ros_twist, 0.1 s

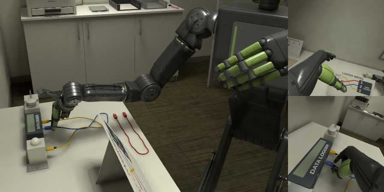R 429 -636 49, 27 -20 -94, -62 -78 -1, 7, tips 14 31 124, 15 63 126, 7 45 63, -10 43 56, -22 42 51. L 528 72 493, 4 -76 -65, -98 9 -17, 96, tips 15 12 123, 21 -106 124, 4 -106 125, -13 -107 122, -28 -104 102. Base. Camera 1119 249 719, -75 -49 -45, -56 83 2

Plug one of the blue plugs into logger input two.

right_twist: {linear: {x: -0.004, y: 0.003, z: -0.002}, angular: {x: 0.00, y: 0.00, z: 0.00}}
right_gripper: {position: 0.010}
right_thumb: {thumb_x: 0.000, thumb_y: 0.000, thumb_z: 0.000}
right_index: {index_x: 0.000, index_y: 0.000, index_z: 0.000}
right_middle: {middle_x: 0.000, middle_y: 0.000, middle_z: 0.016}
right_ring: {ring_x: 0.001, ring_y: -0.006, ring_z: 0.011}
right_little: {little_x: 0.000, little_y: 0.000, little_z: 0.000}
left_twist: {linear: {x: 0.000, y: 0.000, z: 0.000}, angular: {x: 0.00, y: 0.00, z: 0.00}}
left_gripper: {position: 0.096}
left_thumb: {thumb_x: 0.000, thumb_y: 0.000, thumb_z: 0.000}
left_index: {index_x: 0.000, index_y: 0.000, index_z: 0.000}
left_middle: {middle_x: 0.000, middle_y: 0.000, middle_z: 0.000}
left_ring: {ring_x: 0.000, ring_y: 0.000, ring_z: 0.000}
left_little: {little_x: 0.000, little_y: 0.000, little_z: 0.000}
cmd_vel: {linear: {x: 0.000, y: 0.000}, angular: {z: 0.00}}
